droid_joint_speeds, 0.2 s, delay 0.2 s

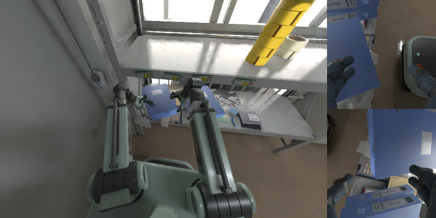R joints -14 105 23 14 -84 -14, 535 6 267, 28 31 -91, 82 41 39, 96, tips 0 -57 145, 12 56 147, -12 56 147. L joints 21 95 17 40 -104 -10, 472 166 228, 6 -65 -76, -100 -7 -2, 96, tips 0 57 145, 12 -56 147, -12 -56 147. Torso joints 279. Camera 34 12 830, 61 9 -79, 15 -99 0

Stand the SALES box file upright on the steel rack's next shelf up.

[-0.09, -0.19, 0.008, 0.12, 0.58, 0.45, 0.24, 0.000, 0.000, 0.000, 0.000, 0.000, 0.000, 0.000, 0.000, 0.000, 0.12, -0.24, 0.006, 0.31, 0.08, -0.79, 0.24, 0.000, 0.000, 0.000, 0.000, 0.000, 0.000, 0.000, 0.000, 0.000, 0.000]
